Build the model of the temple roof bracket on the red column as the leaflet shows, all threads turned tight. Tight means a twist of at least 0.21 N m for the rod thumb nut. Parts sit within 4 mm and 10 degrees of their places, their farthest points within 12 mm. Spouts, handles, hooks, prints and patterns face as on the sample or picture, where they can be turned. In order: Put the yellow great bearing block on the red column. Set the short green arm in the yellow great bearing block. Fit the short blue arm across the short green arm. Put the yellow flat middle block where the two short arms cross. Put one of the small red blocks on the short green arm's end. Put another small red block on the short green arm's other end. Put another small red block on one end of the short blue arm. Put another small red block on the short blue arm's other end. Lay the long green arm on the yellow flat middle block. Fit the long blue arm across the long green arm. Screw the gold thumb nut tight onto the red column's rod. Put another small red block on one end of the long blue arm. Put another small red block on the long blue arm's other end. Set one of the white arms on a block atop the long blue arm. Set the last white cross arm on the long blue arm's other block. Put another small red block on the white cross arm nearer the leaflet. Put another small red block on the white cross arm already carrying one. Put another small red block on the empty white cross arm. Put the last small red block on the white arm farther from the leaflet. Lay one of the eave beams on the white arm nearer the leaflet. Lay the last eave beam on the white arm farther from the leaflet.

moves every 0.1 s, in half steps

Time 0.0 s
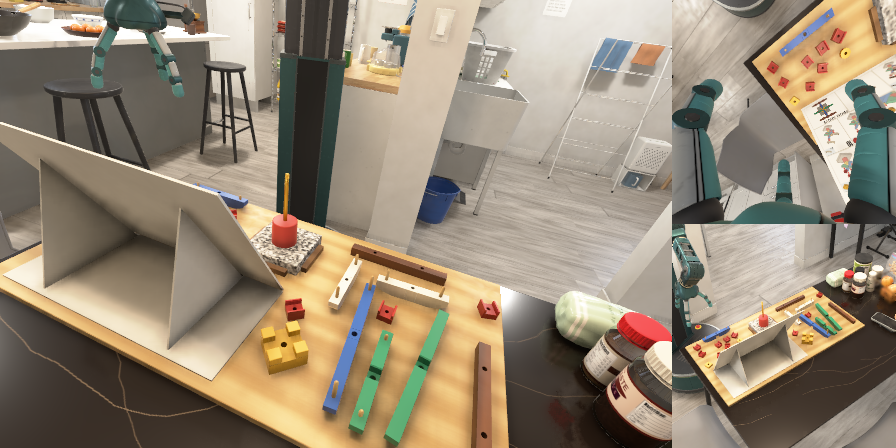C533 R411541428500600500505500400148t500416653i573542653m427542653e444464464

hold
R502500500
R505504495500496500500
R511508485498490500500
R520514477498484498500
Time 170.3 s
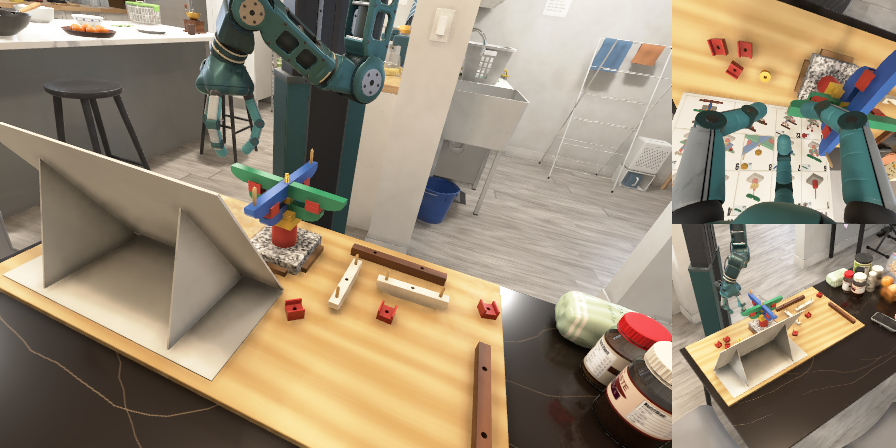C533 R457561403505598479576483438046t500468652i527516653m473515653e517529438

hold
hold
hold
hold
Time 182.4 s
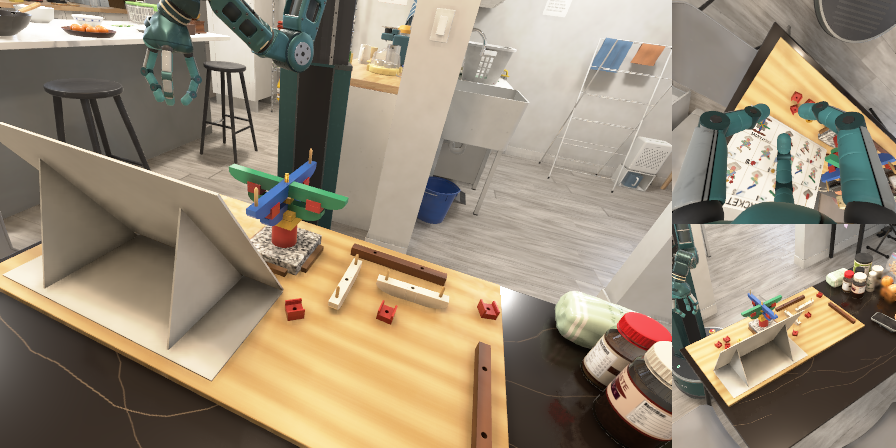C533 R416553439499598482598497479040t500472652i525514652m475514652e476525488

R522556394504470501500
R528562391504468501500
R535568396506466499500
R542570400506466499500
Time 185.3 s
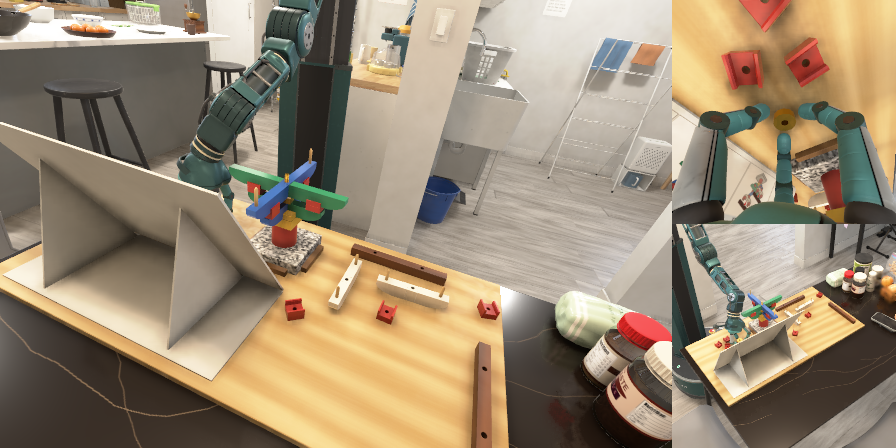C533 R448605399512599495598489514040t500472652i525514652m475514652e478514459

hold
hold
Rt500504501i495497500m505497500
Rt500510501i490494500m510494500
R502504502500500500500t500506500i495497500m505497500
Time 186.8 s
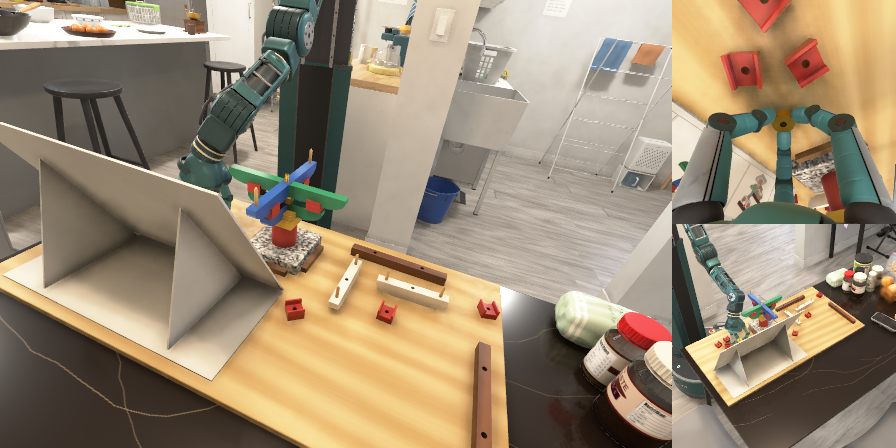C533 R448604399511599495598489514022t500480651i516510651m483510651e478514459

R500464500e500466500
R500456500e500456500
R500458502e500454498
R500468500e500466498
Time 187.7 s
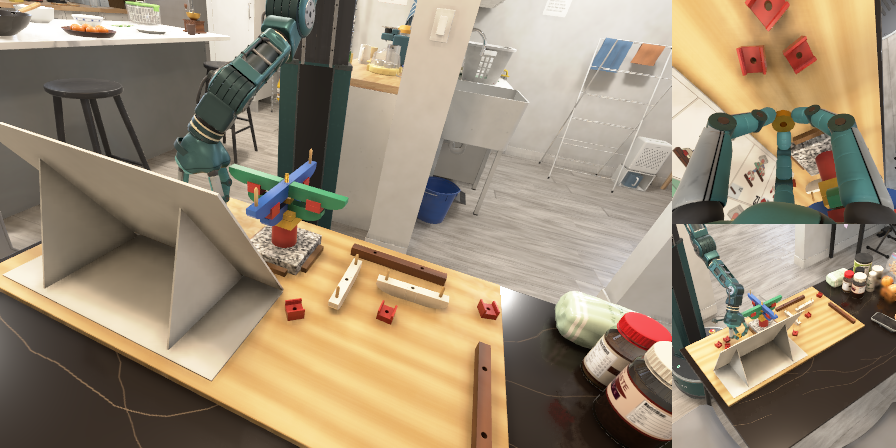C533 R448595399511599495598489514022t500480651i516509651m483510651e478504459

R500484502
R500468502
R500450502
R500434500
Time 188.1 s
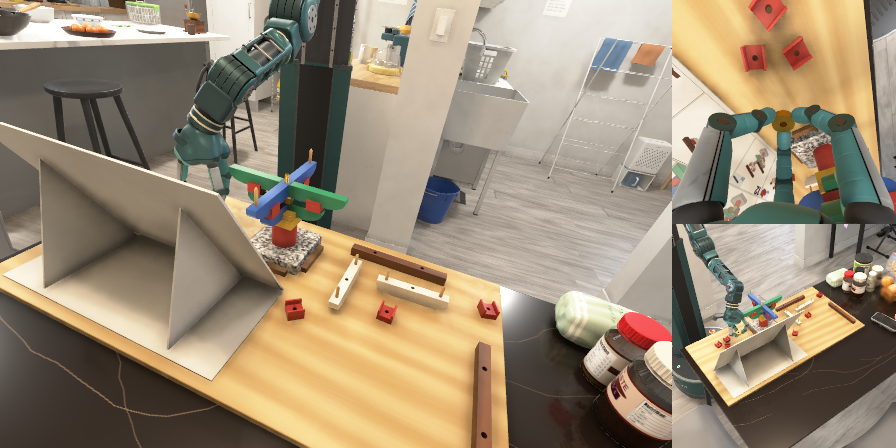C533 R448590399511599495598490514022t500480651i516510651m483510651e479507463

R502414500500498500500
R504398499500496500500
R515388495500486500500
R530388488500476500500
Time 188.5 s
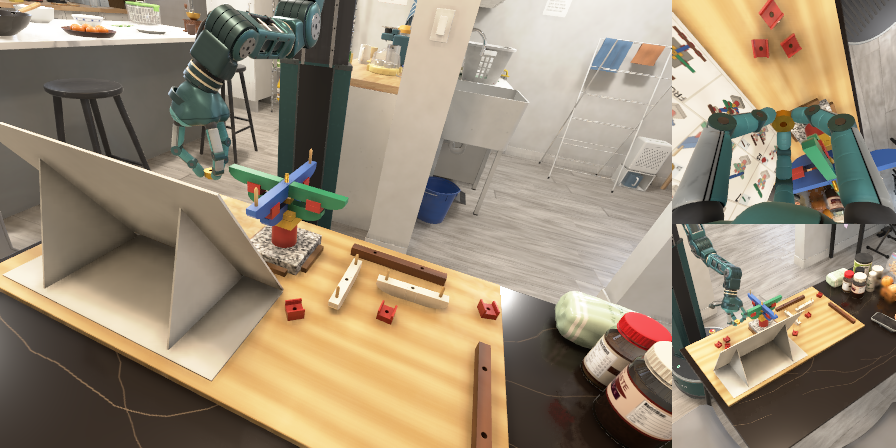C533 R450570399511599495598490518022t500480651i516510651m483510651e481509468

R556410483502458502500
R575440477502442502500
R587474475502432502500
R587496473500432500500
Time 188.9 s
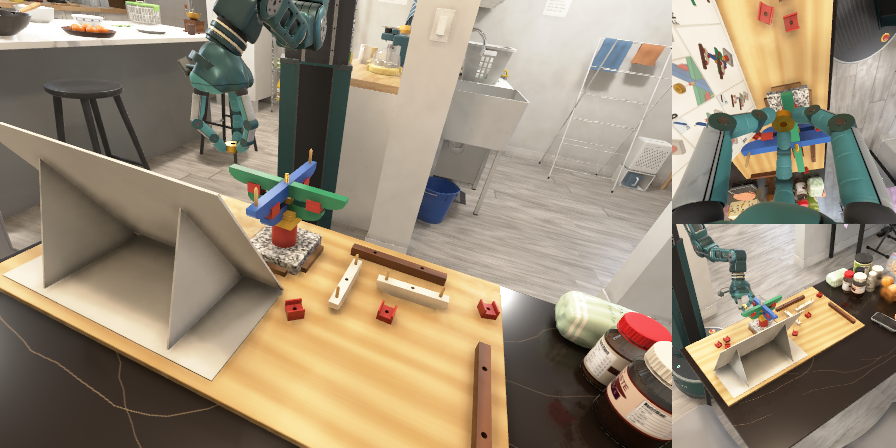C533 R463556395510599500585491552022t500480651i516509651m483510651e486510468

R585506476500432500500
R581508476500436498500
R571506478502444498500
R560504482501454496500
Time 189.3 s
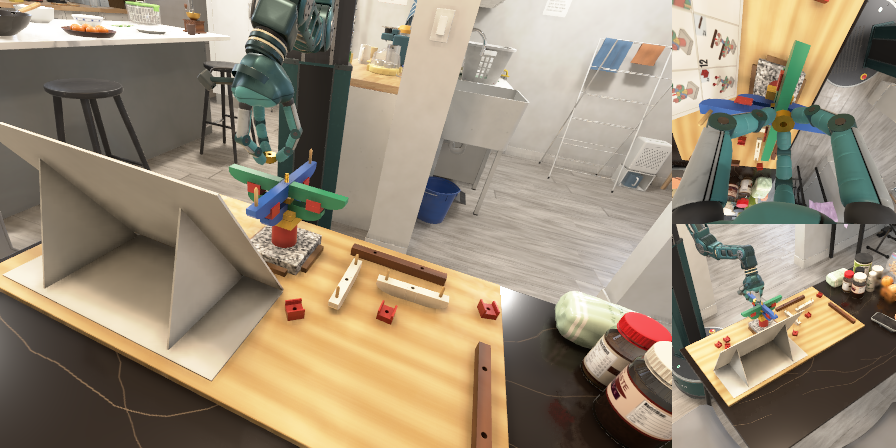C533 R480558391509599506554490584022t500480651i516509651m483510651e490510467

R542502486499466496500
R529504492500476498500
R515502495
R506500499500496498500
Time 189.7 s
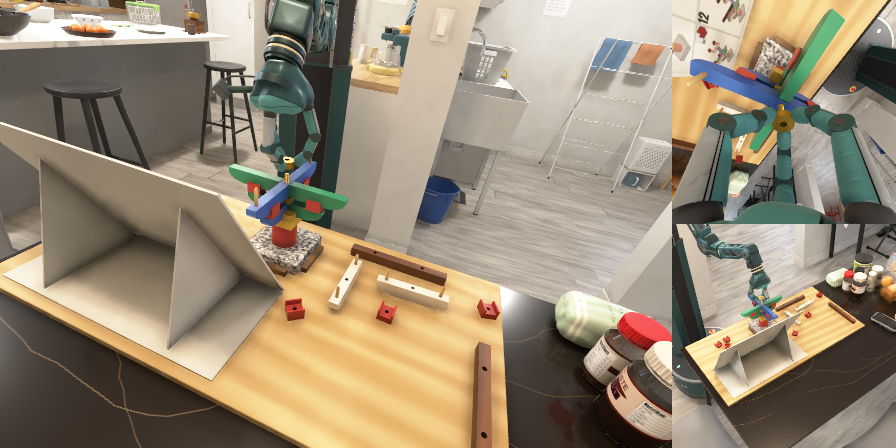C533 R487558388509599508537489592022t500480651i516509651m483510651e491509466

hold
hold
hold
R500504500
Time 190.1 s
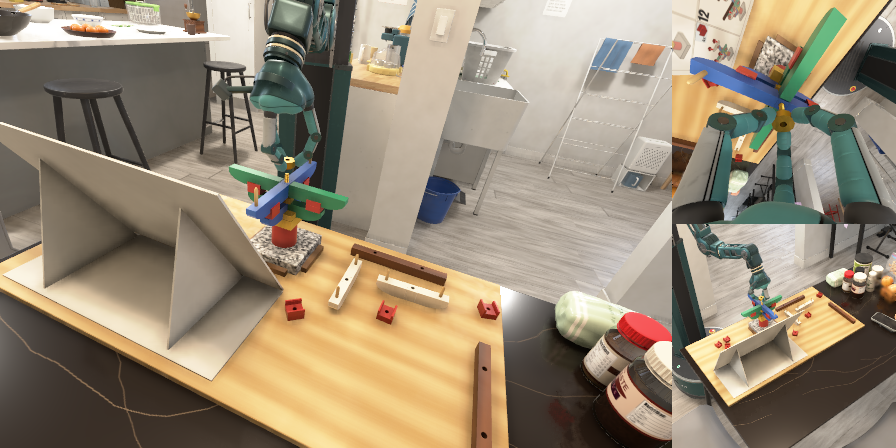C533 R487558388510599507537489592022t500480651i516509651m483510651e491509466

R500510500500500502500
R500516500
R500518500
R500514500
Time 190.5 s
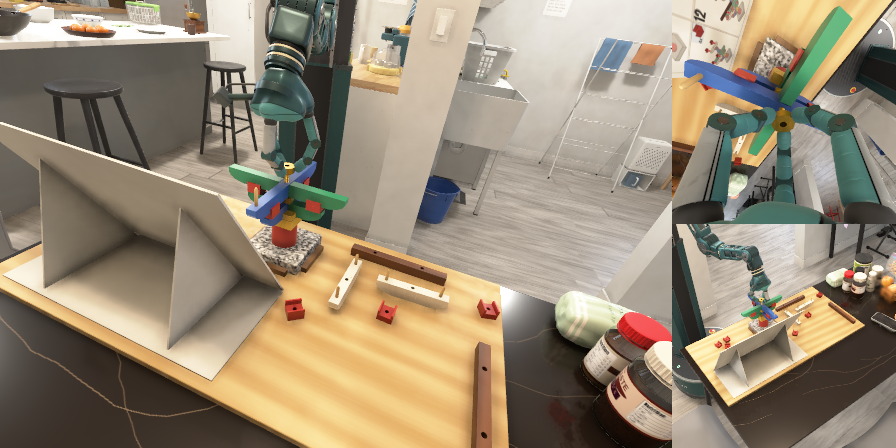C533 R487562388509599508537489592022t500480651i516509651m483510651e491509466

R500510500
hold
hold
hold
R500504500
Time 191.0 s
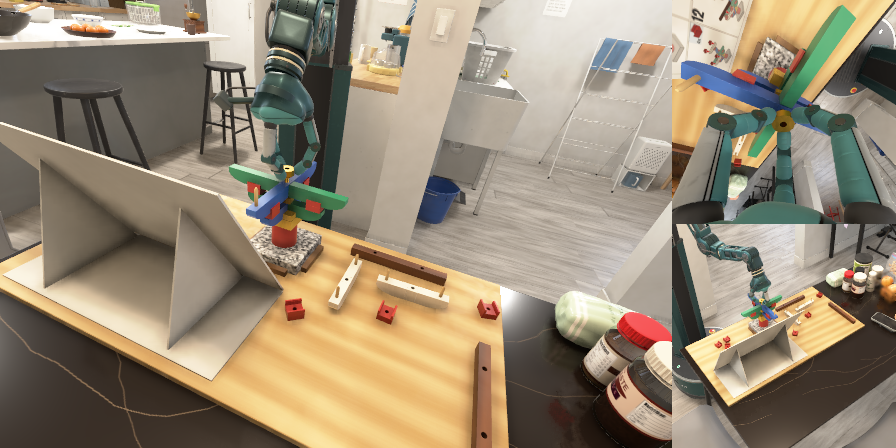C533 R487563388509599508537489592022t500480651i516509651m483510651e491509466

R500510500
R500512500
R500510500
hold
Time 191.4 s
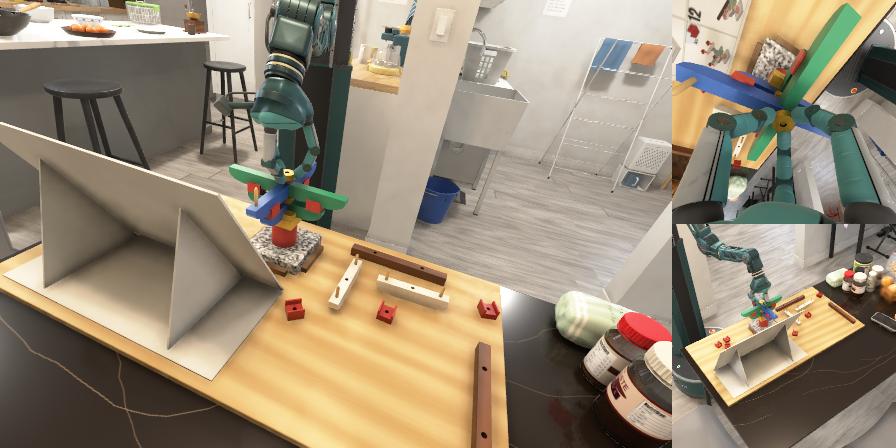C533 R487565388509599508537489592022t500481651i516510651m483510651e491510466

hold
R500502502500542498500
R500502502500586498500
R500502502500610500500
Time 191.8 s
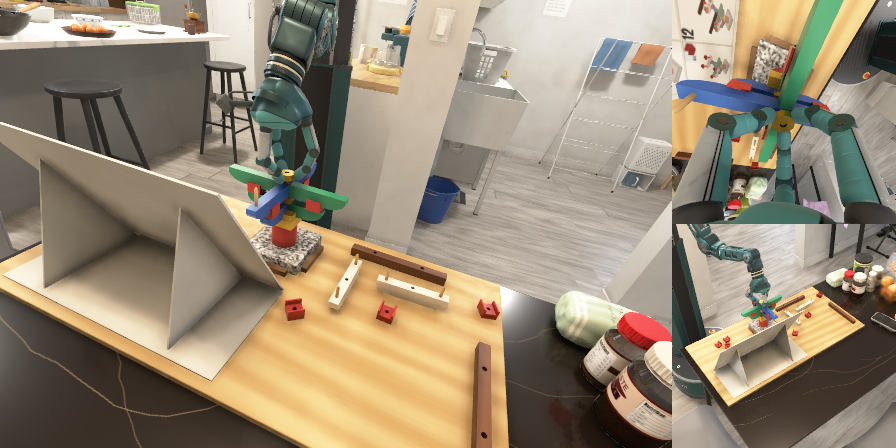C533 R487565388512599504561489579022t500480651i516509651m483510651e492509466

R501502504500612502500
R500502502500612500500
R502502502500610500500
R502500502502610500500
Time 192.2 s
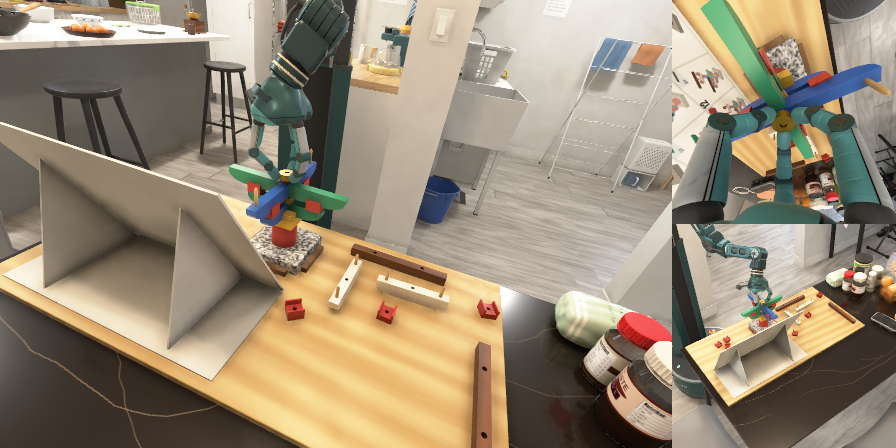C533 R487565389511599494599489513022t500480651i516509651m483510651e495506460

R502500502502610500500
R502502502502612498500t500507498i490494495m511493494
R502500502500604500500
R500500502502566500500
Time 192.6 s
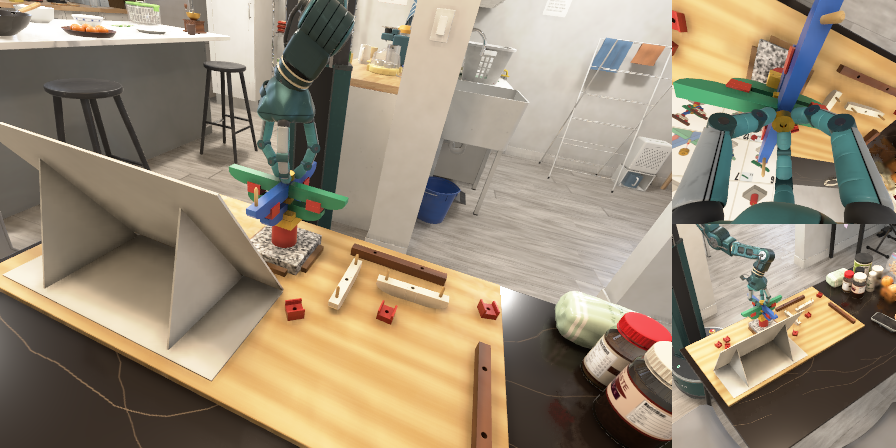C533 R487565388505599488580489441022t500480651i516509651m483510651e496499451

R500500500502528500500
hold
hold
Rt500505498i492495497m509494496
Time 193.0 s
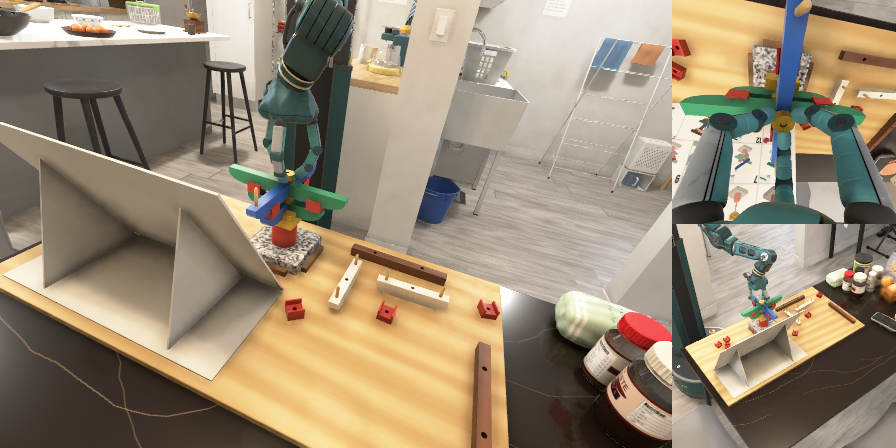C533 R487565388503599488572490432022t500481651i516509651m483510651e496498449

Rt500502500i497498499m503498499
R500502500502492502500t500499500i501500500m499500500
R500502498511452506500t500499500
R501502496518410511500
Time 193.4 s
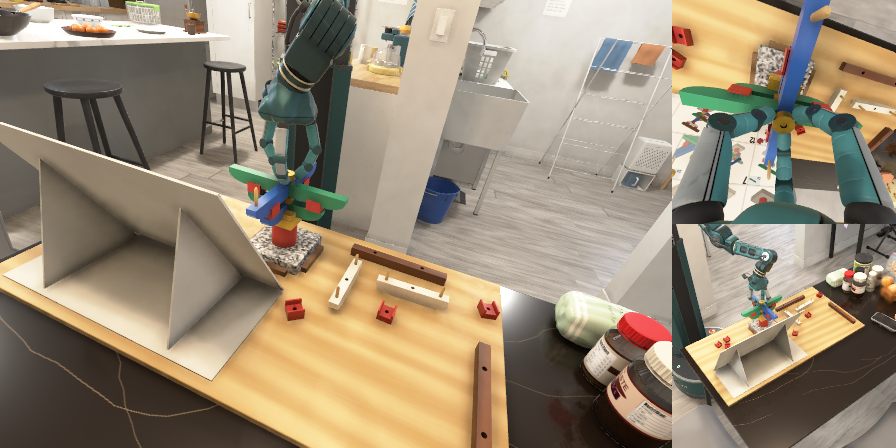C533 R487565389503600494585494448025t500479652i518510652m481511652e496497448

R501500496514386511500
R502500498505382507500
R500500500500380502500
R498498502498380500500
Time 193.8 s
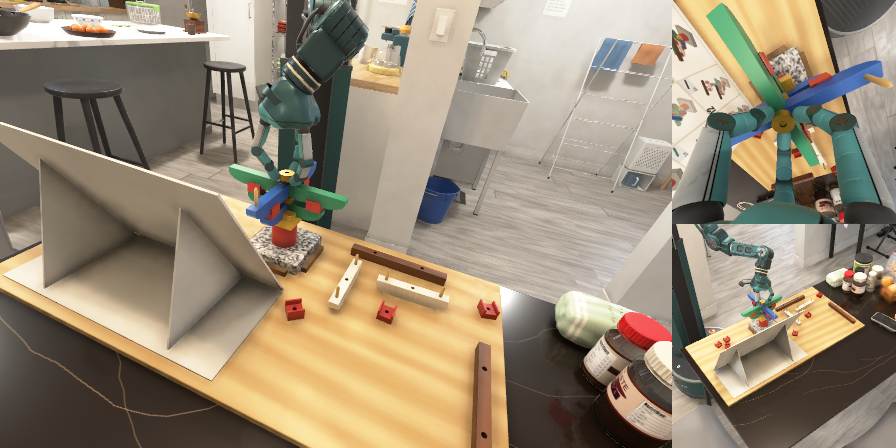C533 R487565388501600500596499528026t500478652i518510652m482510652e498504457

R498498500498382500500t500501499
R500500500498382500500
R500502500500382500500t500501499
R498500500498390500500
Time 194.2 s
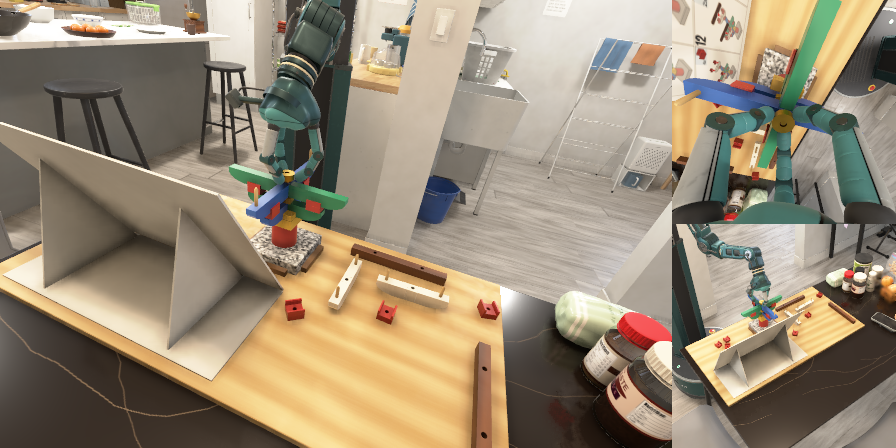C533 R487565388501600500544499590026t500478651i518511652m482510652e494511469

R498500498498428500500
R500500498498468500500
R500500500
Ri499499499
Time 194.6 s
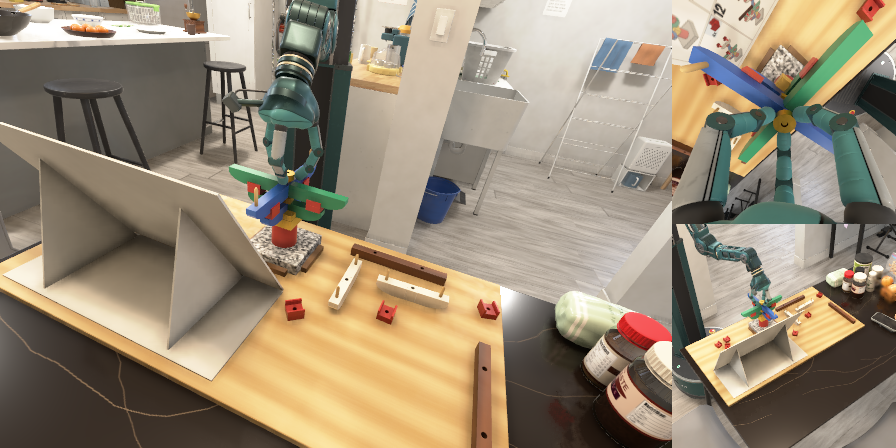C533 R487565388500600499522500597026t500479651i518511652m482511652e493512471

Rt500499502i501501501m499501501
Rt500498501i499500500m501500500
R500502502502502502500t500503499i493496497m507496497
Rt500510496i486492494m514492494
R500500500500506500500t500512495i484491492m516491492
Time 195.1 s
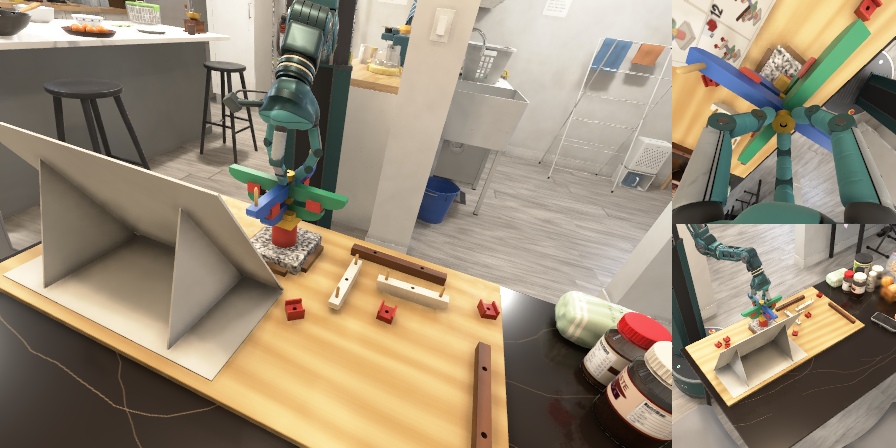C533 R487565388500600500524500597022t500480651i516509651m483510651e493512471

R500500500500540500500
R500500502500582500500
R500500500500608500500
R500500500500616500500
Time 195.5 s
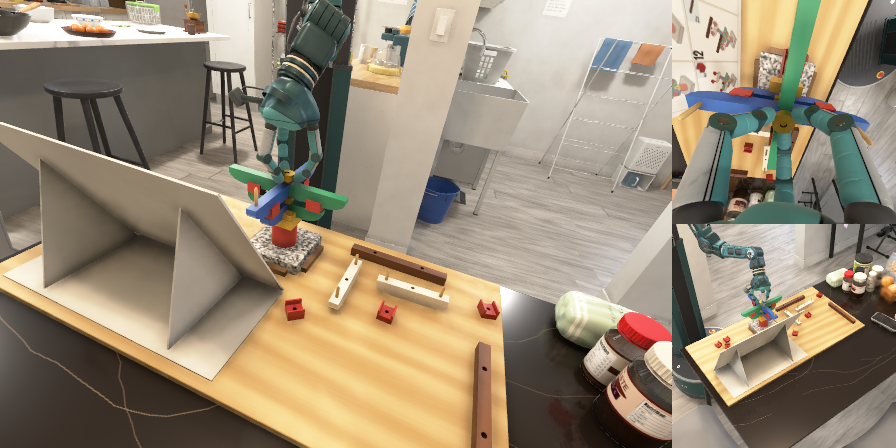C533 R487565388501600500572499569021t500480651i516509651m484509651e495510468

R500500500500620502500
R500500500500620502500
R500500500500620500500
R500500500500620500500
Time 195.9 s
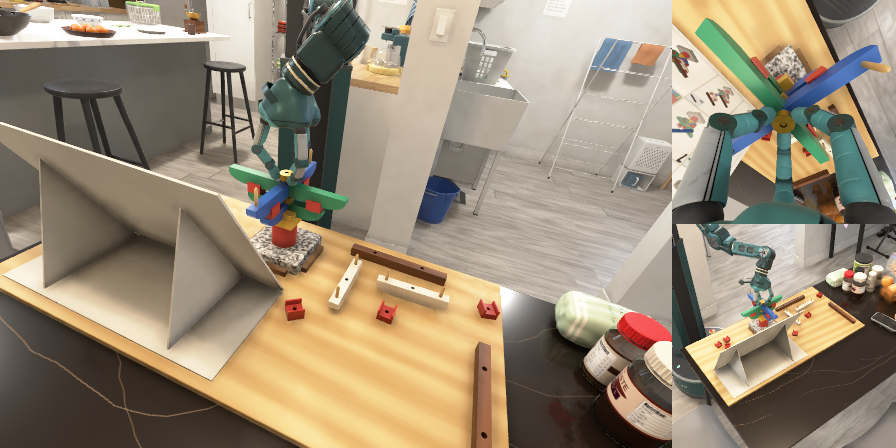C533 R487565388500600500600500492021t500480651i516509651m484510651e498502454

R500500500502620500500
R498498500502616500500
R498498502502582502500
R498498502500536502500
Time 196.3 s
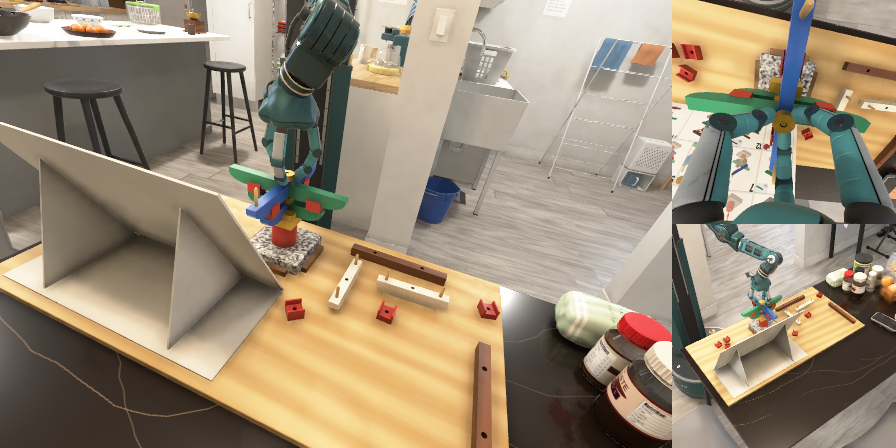C533 R487565388500600501573501432021t500480651i516509651m484509651e497488439

hold
hold
Rt500508497i488493494m512493494
Rt500503499i495497498m505497498
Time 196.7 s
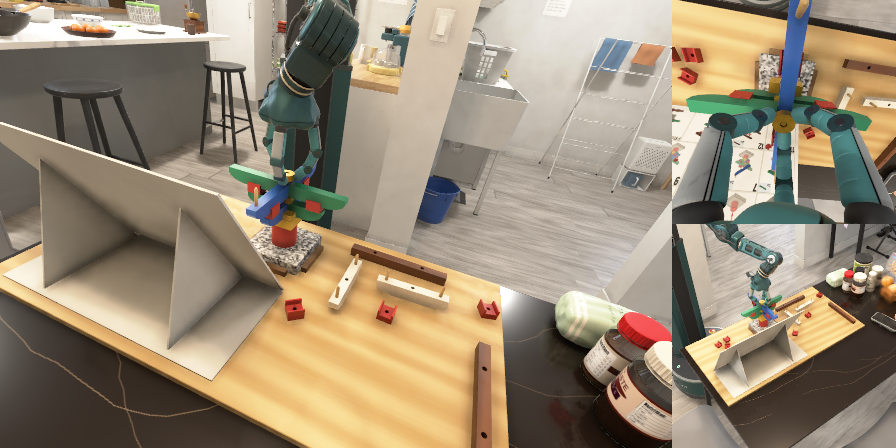C533 R487565388500600500573500431022t500480651i516509651m483510651e497488439

R500500502502498500500t500499500i501500500m500500499
R500500502500462500500t500499500m499500500
R500500502500418498500t500499500i501500500
R501500504500388498500
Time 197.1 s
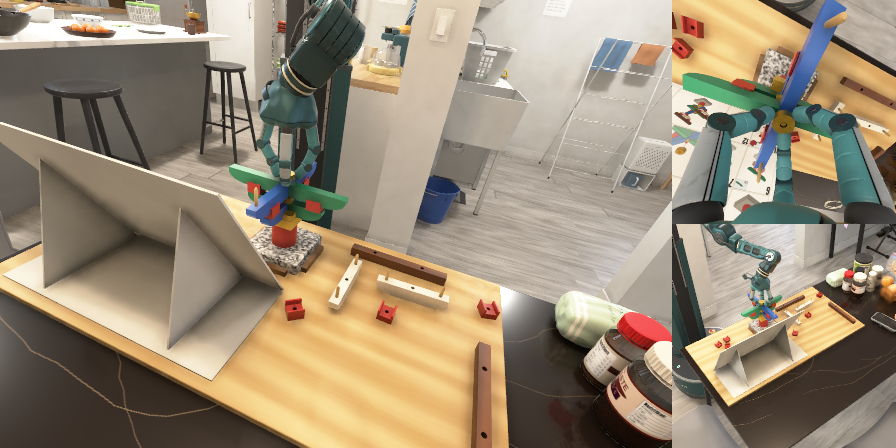C533 R487565388501600501592500461026t500479652i518511652m482510652e498493444

R500500502500380500500
R500500502498380502500
R498500500498382500500
R498502500500380500500
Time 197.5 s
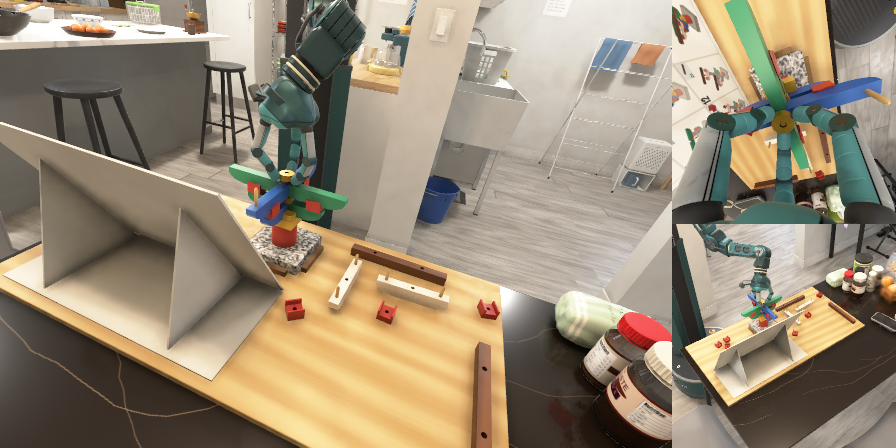C533 R487565388500600501590500543026t500478652i518510652m482511652e498506460

R498500500500380500500
R500500502500382500500
R500500502500386498500t500501499
R500500500498420498500
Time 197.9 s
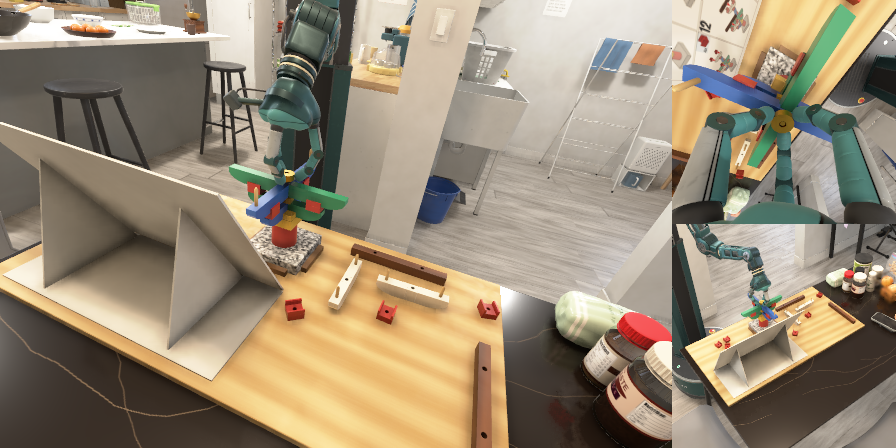C533 R487565389500600501532499595026t500478651i518510652m482510652e494511470

R500500498498462500500
hold
R500500500500498500500
hold
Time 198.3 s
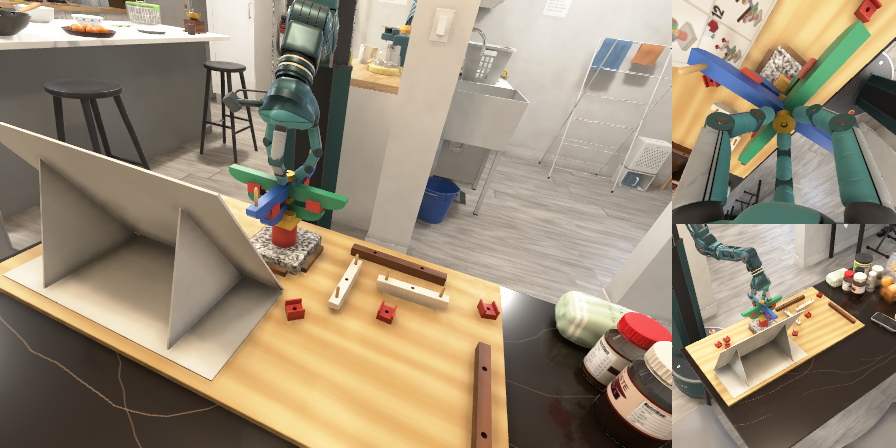C533 R487565388499600500523500597026t500479651i518510652m482510652e493512471

Rm500500499
Rt500497501m499501500
Rt500500501i497498499m503498499
R502500502t500505499i492495497m509495497
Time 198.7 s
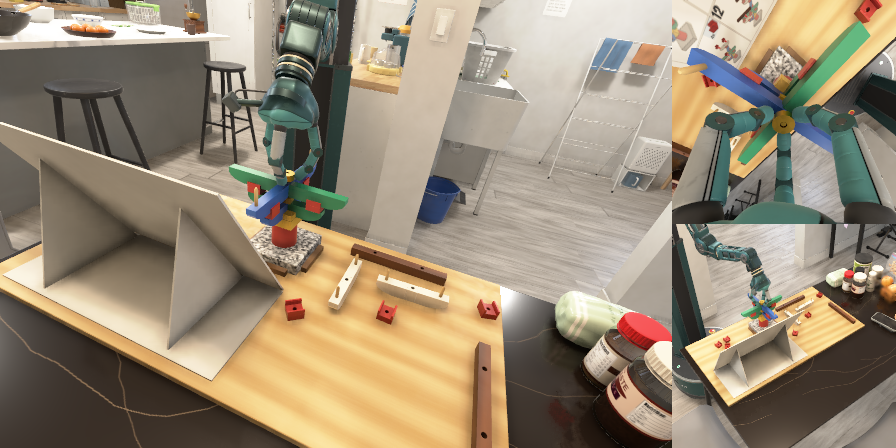C533 R487565388500600500523500597025t500478652i517510652m482510651e493512471

R502500502500500498500t500509496i488493494m512493494
R500500500500502498500t500507497i490494495m511494495
R500500500502532498500m509495495
R500500502502574500500t500505498m509495496
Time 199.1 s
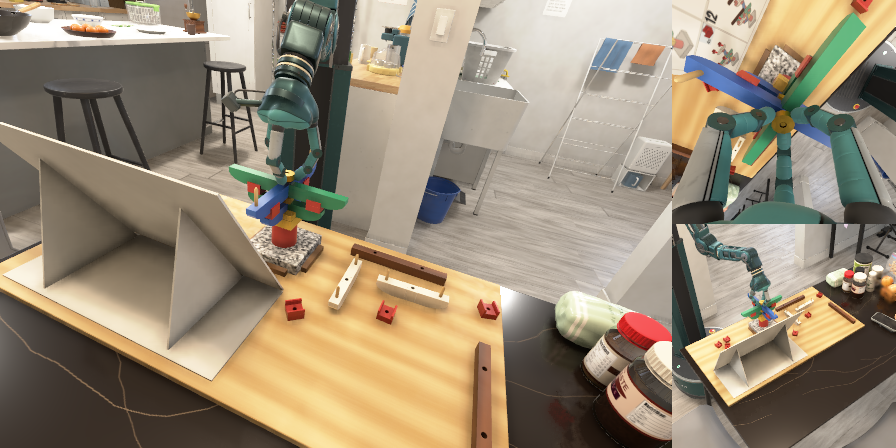C533 R487565388501600501537499593022t500479651i516509651m483510651e493512471

R502500502500606502500i491495496
R502500500500618502500t500506497i491495495m510494495
R502500500500620502500t500508496i489494494m512493494
R500500500500618500500t500509496i488493493m513492493
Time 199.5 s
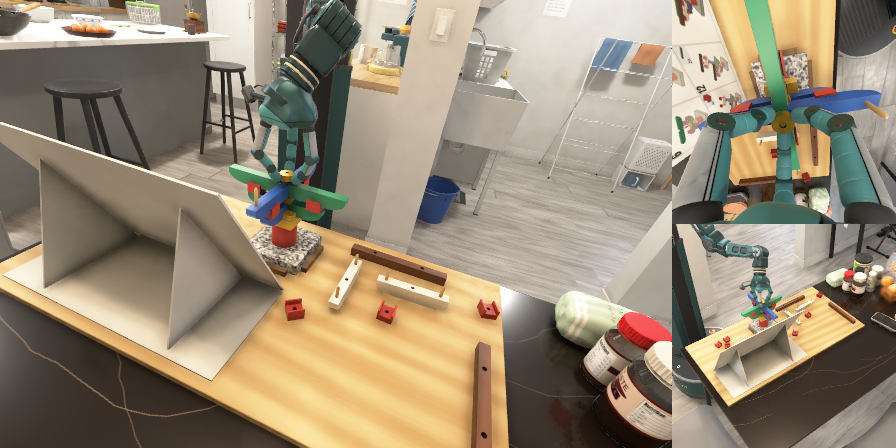C533 R487565389501600500593499538022t500480651i516509651m483510651e497508463

R500500500502620500500i487492493m514492492
R500498500502620500500
R500498500502620502500
R500498500502618502500
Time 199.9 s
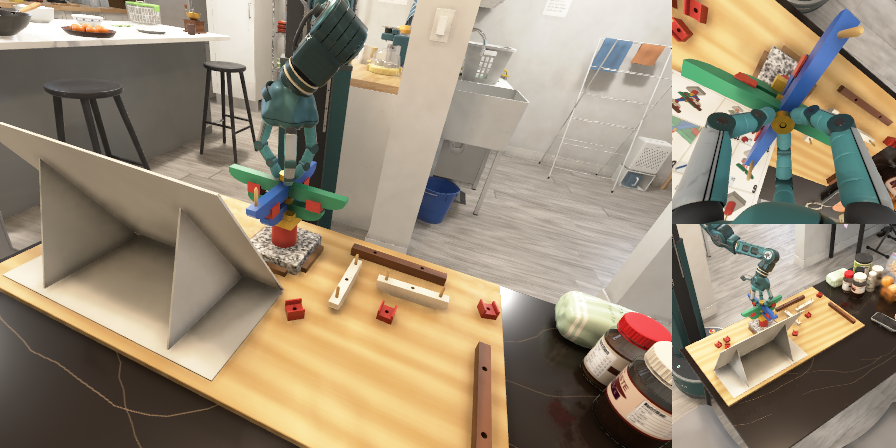C533 R487565388501600500590499456021t500480651i515509651m484510651e498496448

R498498500502590502500
R498498502500546500500
R498498502500512500500t500507497i489494494m512493494
Rt500508497i488493494m513492494
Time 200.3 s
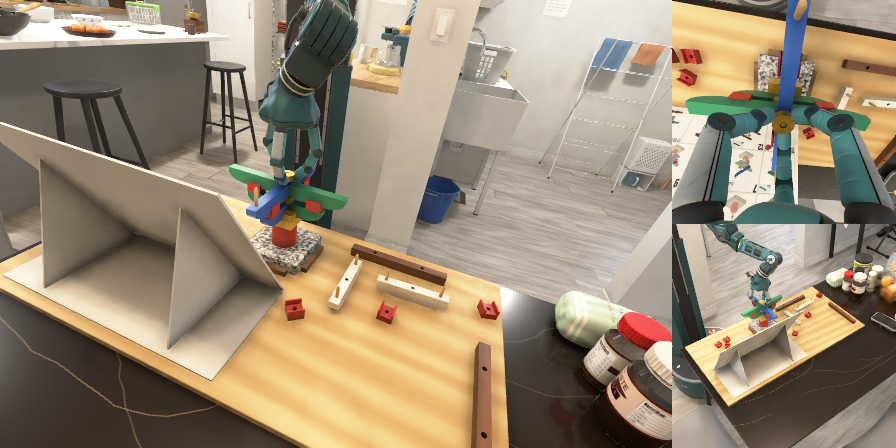C533 R487565388500600500572500431022t500480651i516509651m483510651e497488440

Rt500506497i489494494m512493494
Rt500507497i488493494m513492493
Rt500504498i494497497m507496497
Rt500499500i500500501m501500500
R498500500500470500500i501500500m499500500
R500500500500426500500
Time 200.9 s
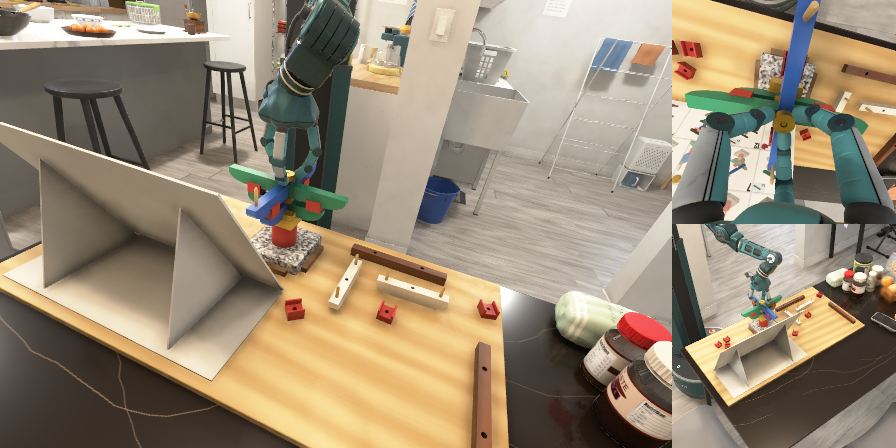C533 R487565388500600500581500441025t500479651i517510652m482510652e497489440

R500500502500394500500
R500500502498382500500
R500500502498380500500
R498500502500380500500i498499499
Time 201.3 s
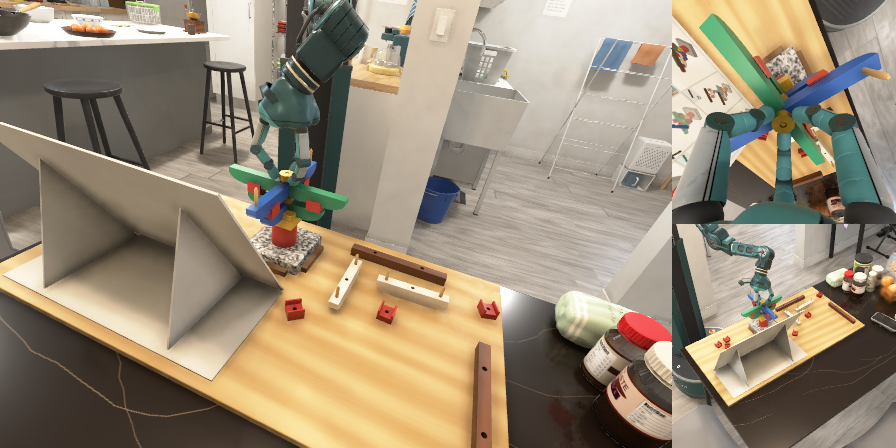C533 R487565388500600500598500519025t500478651i517510651m482511652e498503455

R500500500500380500500
R498500500500382500500
R500500500498382498500t500501500
R500500500498384498500
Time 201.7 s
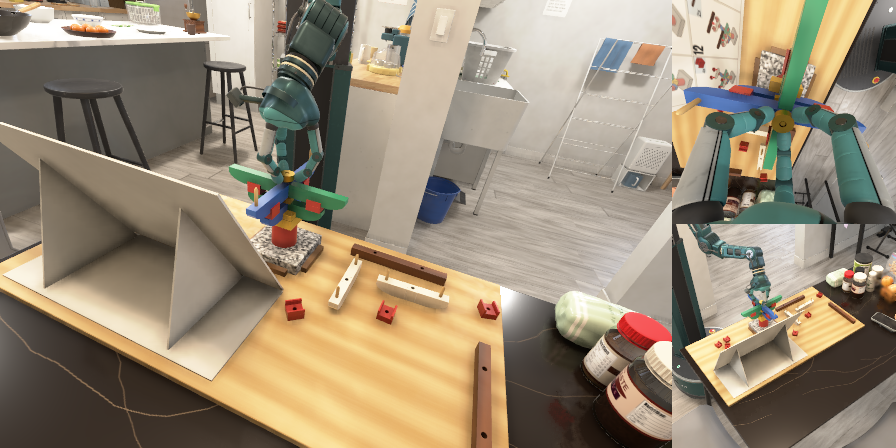C533 R487565388501600501552499586025t500478651i517510651m482511652e495510468

R500500500498410500500
R498500498498454500500t500502499
Rt500502499
R500500500500498500500
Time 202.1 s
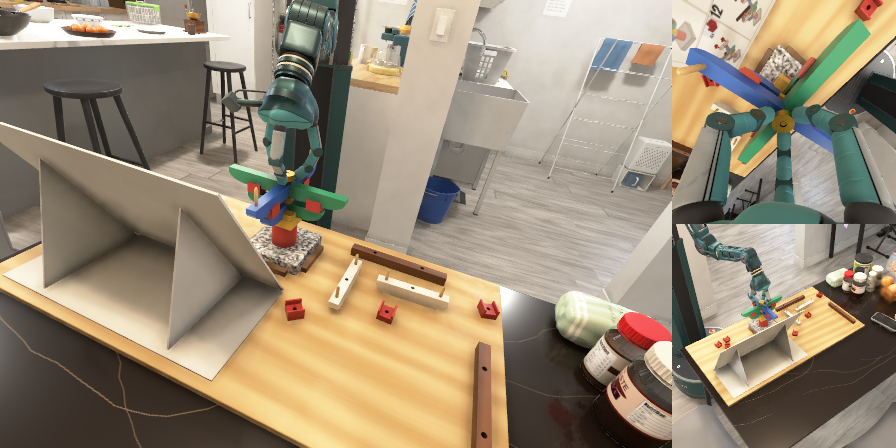C533 R487565388500600500524500597025t500479651i517510651m482510651e493512471

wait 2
Rt500498501i501501501m499501501
R502500500t500502499i495497498m505497498
Rt500507497i489494495m511493495
R502500500500506500500t500511496i485491492m515491492
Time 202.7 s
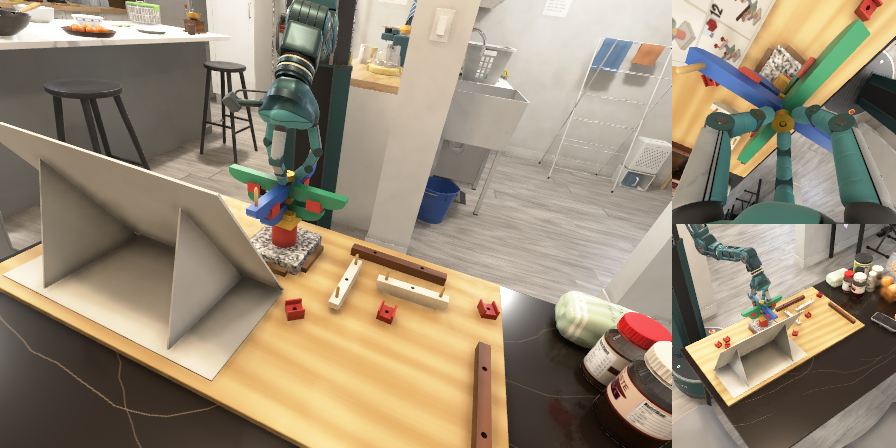C533 R487565389500600500523500597023t500479651i516510651m484509651e493512471

R500500498500544500500t500508497i489493494m510494495
R502500498500584500500t500505498i492495496m507496496
R502500500500610500500
R500500498500618502500t500507497i490494495m509495495
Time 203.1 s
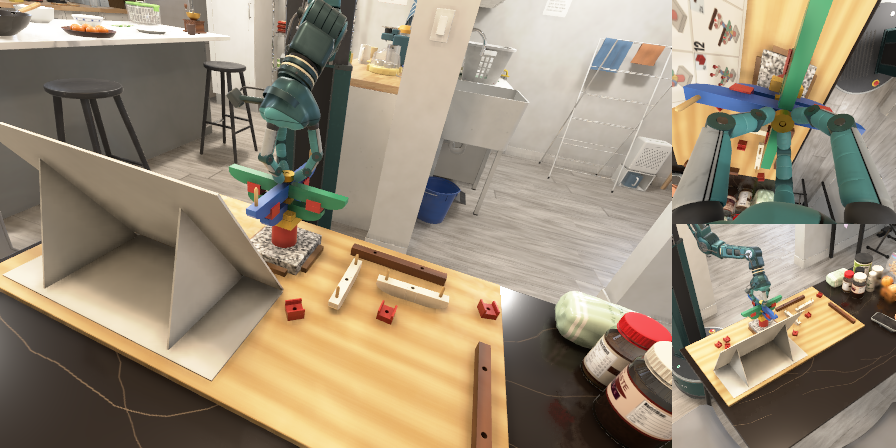C533 R487565389501600500566499575022t500479651i516509651m484509651e495510468

R500500498502620502500t500509496i489493494m511494494
R500500498502620502500t500510496i487492493m512493494
R500500498500620500500
R498500500500620500500
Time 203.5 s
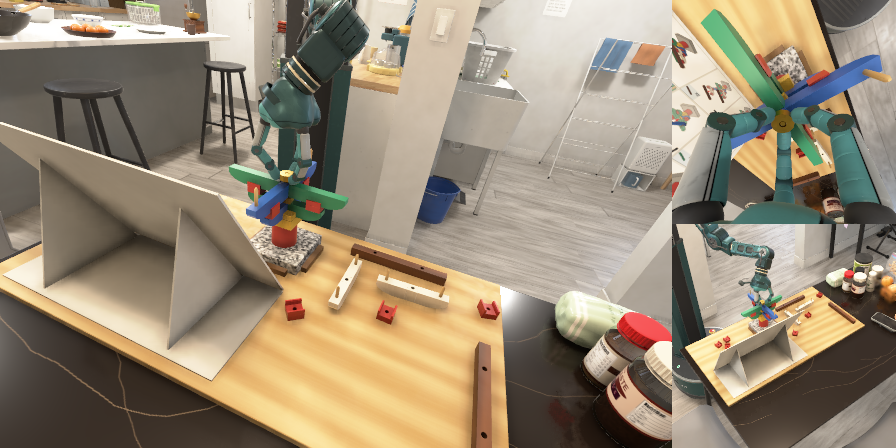C533 R487565388501600500600499501021t500480651i516509651m484509651e498502454

R498500500502620500500
R498498500502616500500
R498498502502578502500
R498498502502534502500
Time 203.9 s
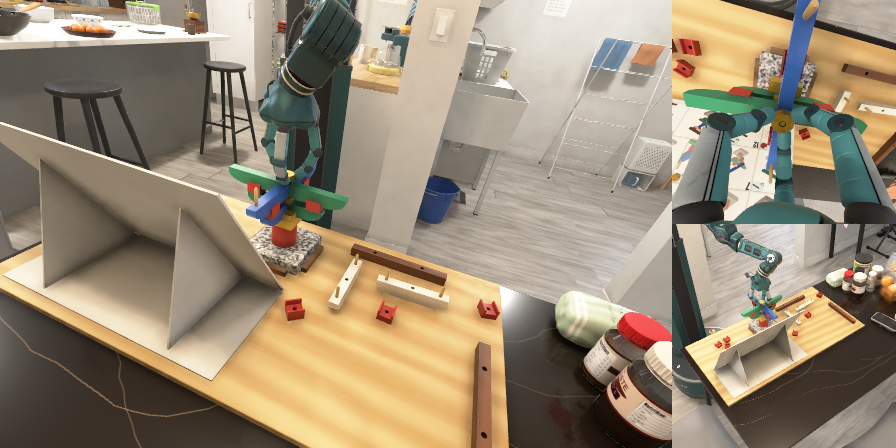C533 R487565388500600500575500434021t500480651i516509651m484509651e497489440

Rt500507497i490494495m510494495
Rt500509496i488493493m511493494
Rt500508497i490494495m510494495
Rt500503499i496498498m504498498
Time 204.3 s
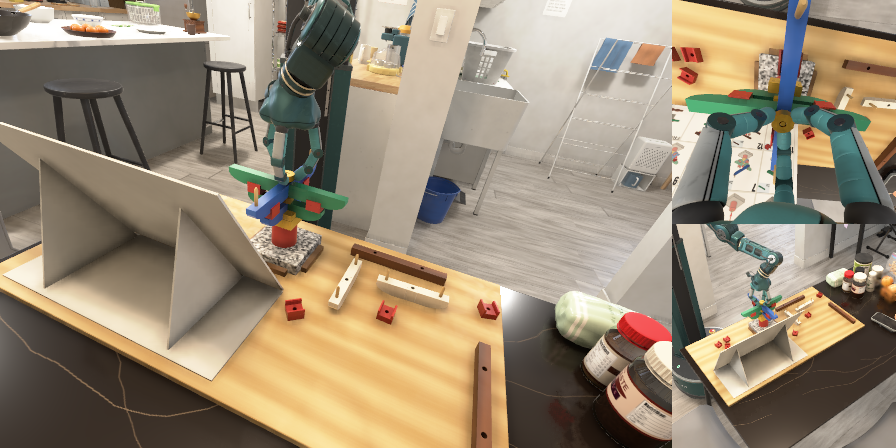C533 R487565388499600500573501432021t500480651i516509651m484509651e497487439

R498500502500496498500t500499500i501500500m499500500
R498500502500458498500
R500500502500414498500
R500500502500388500500
